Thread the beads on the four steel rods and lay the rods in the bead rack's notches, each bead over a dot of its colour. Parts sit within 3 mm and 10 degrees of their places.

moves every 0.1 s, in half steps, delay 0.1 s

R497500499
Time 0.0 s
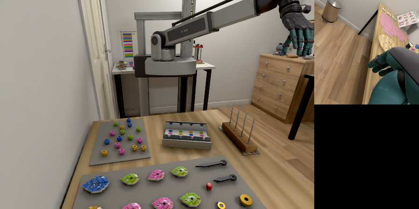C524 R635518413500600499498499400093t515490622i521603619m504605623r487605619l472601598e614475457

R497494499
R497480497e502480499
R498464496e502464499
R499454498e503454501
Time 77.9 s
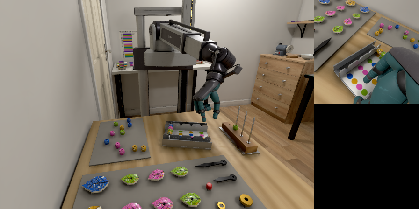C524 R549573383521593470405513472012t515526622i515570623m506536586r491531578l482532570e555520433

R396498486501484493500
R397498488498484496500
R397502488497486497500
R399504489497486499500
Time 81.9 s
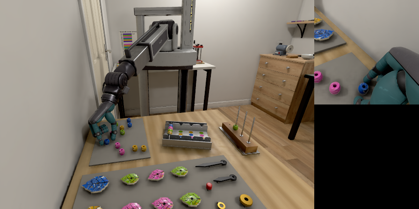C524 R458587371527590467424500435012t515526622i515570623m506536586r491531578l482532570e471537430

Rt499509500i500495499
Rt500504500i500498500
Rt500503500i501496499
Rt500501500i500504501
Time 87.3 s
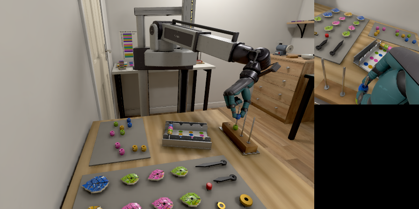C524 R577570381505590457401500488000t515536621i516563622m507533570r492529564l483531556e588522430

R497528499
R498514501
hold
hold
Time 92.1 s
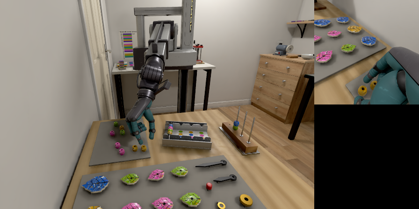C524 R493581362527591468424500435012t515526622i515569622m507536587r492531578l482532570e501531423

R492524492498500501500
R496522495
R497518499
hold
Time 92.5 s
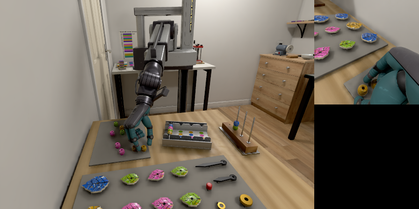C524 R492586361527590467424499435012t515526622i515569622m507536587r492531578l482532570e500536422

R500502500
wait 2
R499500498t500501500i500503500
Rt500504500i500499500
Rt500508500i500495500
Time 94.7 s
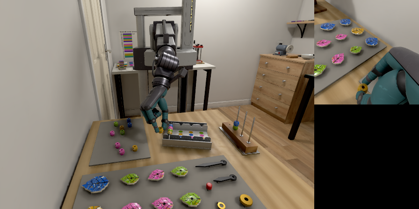C524 R508570365527591469418505444000t515535622i516562622m507532574r492528568l484530559e513522423

R592466517504520498500t501512495m500500497r500500497l500501499
R593468519503520501500
R594470521503518501500
R594472521500518500500m500501498r500501498
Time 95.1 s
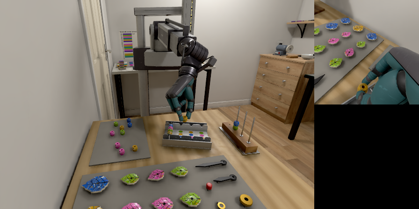C524 R528563369522592467410506457000t515536621i516563622m507532571r492528565l483531557e534515425

R593476519498520501500
R595476518497520503500
R596478520497520503500
R596482522496518502500
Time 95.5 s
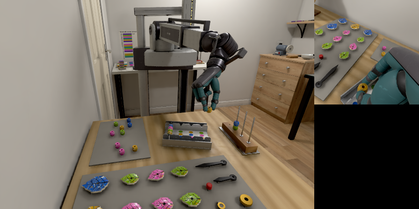C524 R549557373514591462404503471000t515536621i516563622m507533570r492529565l483531557e556510427

R593486519496516502500
R586490517496516502500
R572492515498512501500
R557496510498510501500
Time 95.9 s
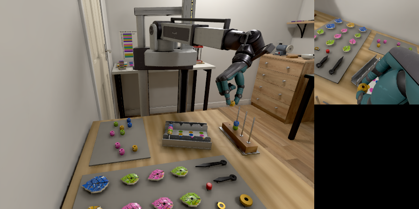C524 R569554378508590458401501484000t515536621i516563622m507533570r492529565l483531557e578509428

R540498507500506500500
R524500505500504500500
R510500502
R502500499
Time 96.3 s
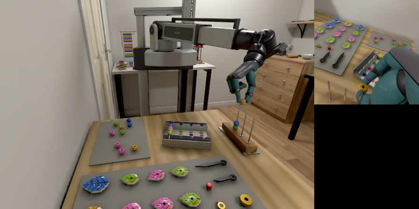C524 R577553380505590456401500488000t515536621i516563622m507533570r492529565l483531557e588508429

hold
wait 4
R495500498
hold
hold
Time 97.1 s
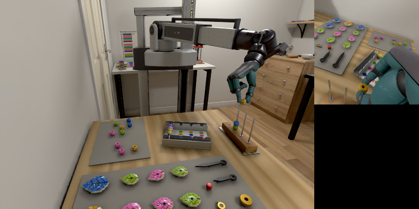C524 R577553379505590457401500488000t515536621i516563622m507533570r492529565l483531557e588509429

hold
R496506506
R495514513
R496518511
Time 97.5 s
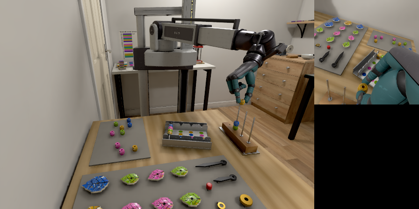C524 R577554380505590457401500488000t515536621i516563622m507533570r492529565l483531557e588509429

R499522503
R499532498
R497540499
R497546499t502512496r499500498l501500500
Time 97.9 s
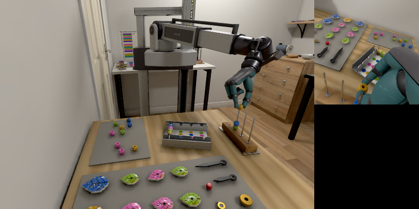C524 R577561381505590456401500488000t515536621i516563622m507533570r492529565l483531557e588514431

R497552499
R497542499
R497530499
R499514498502500499500
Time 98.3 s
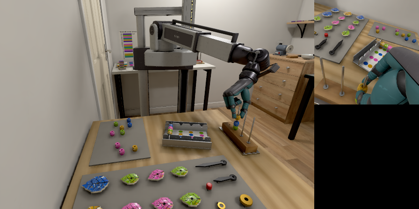C524 R577570381505590457401500488000t516536622i516563622m507533570r492528564l483531556e588522431

hold
hold
Rt501509497i501493499
Rt500503499i500498500r500500499l500500501
Rt500499500i500501500r500500501l500500501
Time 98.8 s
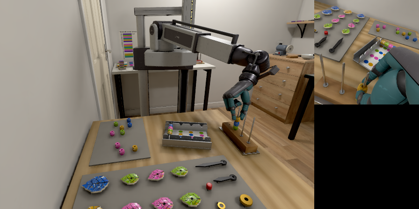C524 R577571381505590457401500488000t516536622i516563622m507533570r492528564l483531556e588524430

Rr499500500l501500500
Ri500501500r500500499l501500500
Rt500499500i500501500r500500499
Rt500497500i499503501
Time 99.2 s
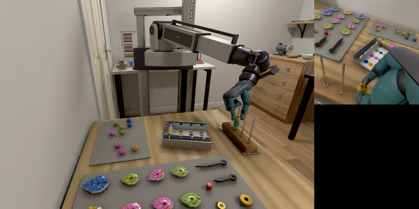C524 R577571381505590457401500488000t516534622i516564623m507533570r492528565l483531556e588524430

Rt500492500i499507501m500500504r500500503l500500503
Ri499505500m500501505l500500509
Ri500502500m500502511r499502508l500500506
Rt499498500m500501506r499501506l500501509
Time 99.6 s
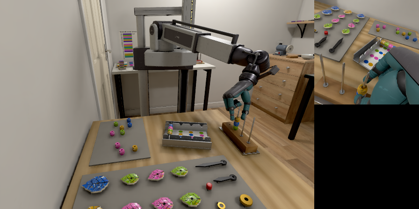C524 R577571381505590457401500488009t516528622i515570623m507533573r492528567l483531560e588524430

Rm500500507
R496498502m500501506r500501503l500501505
R492488512r500501503
R482476523502496499500
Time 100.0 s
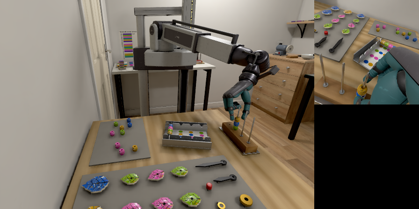C524 R577571381505590457401500488011t515526622i515570623m507534583r491530575l482531567e588523430

R453478522507490495500m499501502r500501502l500501502
R426486516512486493500m499501502l500501502
R409498506514482492500
R400506500513480490500m500501501
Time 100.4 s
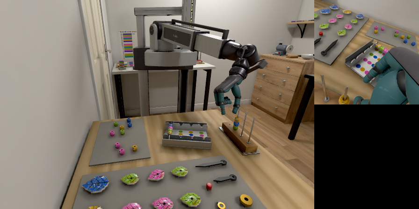C524 R567567386511592462402504482012t515526622i515569623m506535586r491531578l482532570e577518435

R396510497511480491500
R396510497508480492500
R397512499505480491500
R397512499503480492500
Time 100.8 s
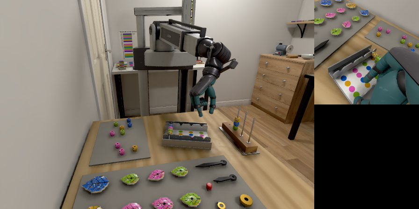C524 R546569386522594472406513467012t515526622i515569623m506536587r491532578l482532570e552517436

R397510499500482496500
R397510499497482497500
R397512499495484498500
R398512500494484501500
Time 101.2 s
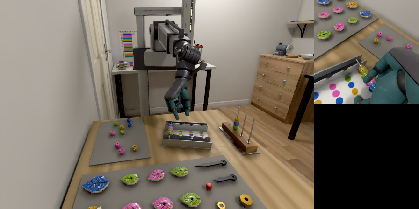C524 R524572387530592477413517454012t515526622i515569623m506536587r491532578l482532570e528518438

R398514500494486501500
R400514500492488501500
R400514501489488505500
R400516501490490507500
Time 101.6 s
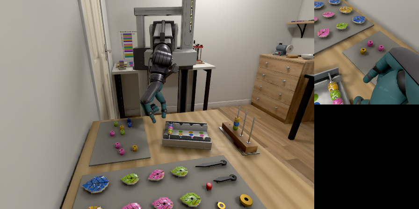C524 R501575387533591476419515444012t515526622i515569623m506536587r491532578l482532570e507521441

R405516502490492507500
R413514500488494507500
R426512501491496508500
R442510501492496508500
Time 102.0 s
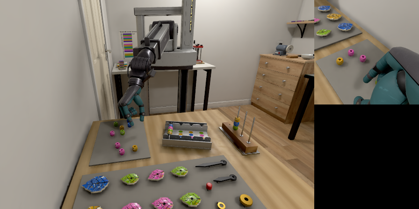C524 R481578387531590471423506437012t515526622i515569623m506536587r491532578l482532570e490526445

R459508500496498506500
R472506501497500503500
R487504499
hold
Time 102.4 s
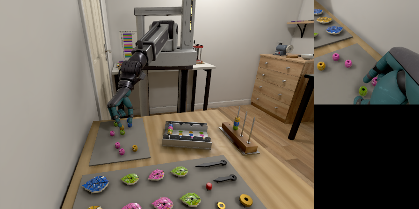C524 R471579387528590468424500435012t515526622i515569623m506536587r491532578l482532570e483529447

R499500498501500502500
hold
hold
hold
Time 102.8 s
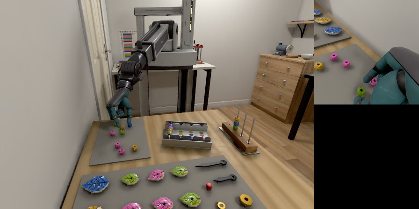C524 R470580387527591467424500435012t515526622i515569623m506536587r491532578l482532570e483529447

hold
R502502499
R504502498
hold
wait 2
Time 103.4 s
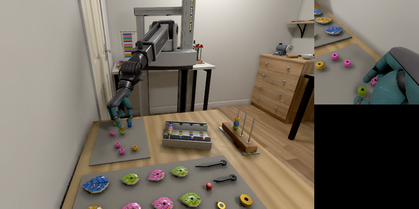C524 R471580387527591467424500435012t515526622i515569623m506536587r491532578l482532570e483529447

R493512494
R490524491
R492526491
R493524494
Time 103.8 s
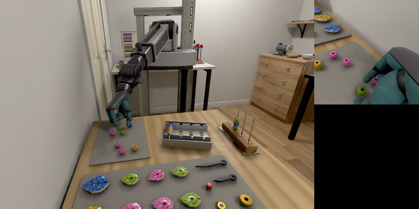C524 R469583386527591468424500435012t515526622i515569623m506536587r491532578l482532570e482531446

R497522497
R498518496
hold
hold
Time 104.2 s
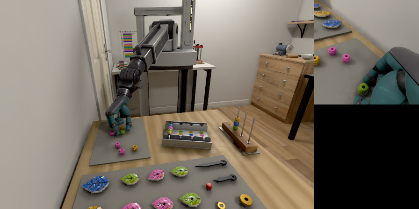C524 R469587385527591468424500435012t515526622i515569623m506536587r491532578l482532570e482535445

hold
Rt500503500i500498500
Rt500507500i500494499
Rt500507500i501491499
Ri500497500
Rt500504500
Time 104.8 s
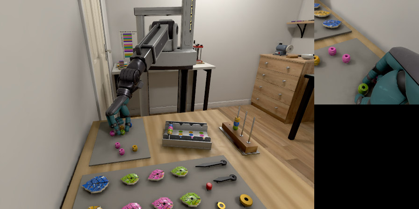C524 R469587385527591468424500435004t515531622i516564622m506536587r491532578l482532570e482536445

Rt500501499i500502500
Rt501507498i501494499m500499498r500499498l501500499
Rt501511496i502489498m500498496r500499496l501499496
R500490500t501512496i502488497m500498496l502499496
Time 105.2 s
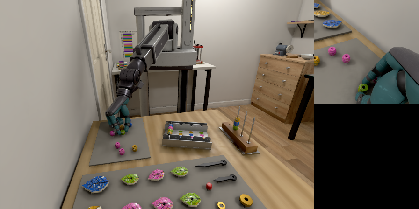C524 R469587385527591467424500435001t515534621i516564622m506536587r491531578l482532570e482536445

R502470499t501513496m501498496r500499496l502499496
R517452499501502497500i501489497m501498496r500499496l501500496
R543444499504504494500m500498496r500499496l501499496
R566448498508506492500m500499496r500499496l501499496
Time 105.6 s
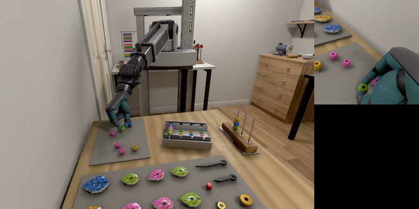C524 R470581386528590468423500436000t516536621i516563622m507533581r492530574l483531564e483530445

R586458498510508493500m500499496r500499496l501500496
R597464497510512493500m500499496r500499496
R601468498511514495500m500499496r500499496l500500498
R601472498509514496500m500499496r500499496l500500498
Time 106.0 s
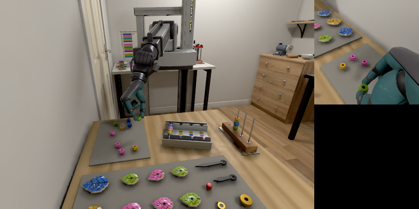C524 R488571386530591471419508442000t516536622i516563622m507532576r492529569l484531559e498520443

R601472498506514498500
R603474497504516500500m500500497r500500497
R603474497503516503500
R604476499501516502500
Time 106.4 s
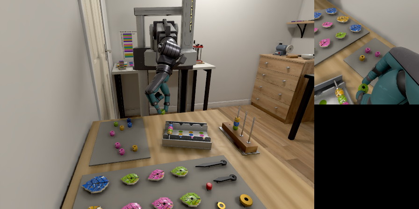C524 R511565386527592472413511452000t516536622i516563622m507531572r492528566l484531557e519514440

R602476500499518503500m500501498r500501498
R602478500497518503500
R604478499497518503500
R605480501495518504500
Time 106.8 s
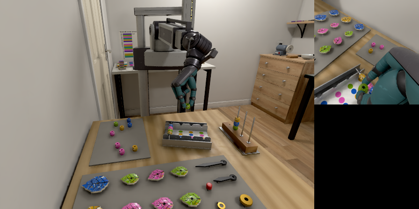C524 R534559385520593468407508465000t516536622i516563622m507532570r492529565l484531556e542510439

R605484501493518505500
R602486500493518505500
R600488499493516505500
R589490499494514502500
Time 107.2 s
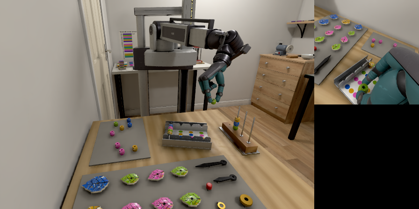C524 R557555386511591461402503478000t516536622i516563622m507532570r492529565l484531556e567508437

R574494499496510502500
R554496499498508501500
R537498499
R519500498500502500500
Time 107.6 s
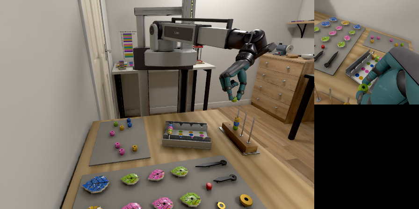C524 R574553386506590457401500487000t516536622i516563622m507532570r492529565l484531556e585508435

R506500499
hold
R497500499499500498500
hold
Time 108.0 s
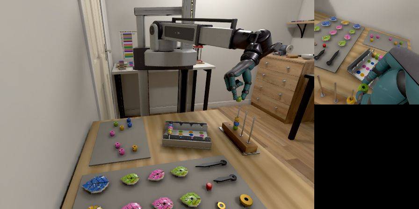C524 R577553386505590457401500488000t516536622i516563622m507532570r492529565l484531556e588508435

hold
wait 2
R497500497
hold
hold
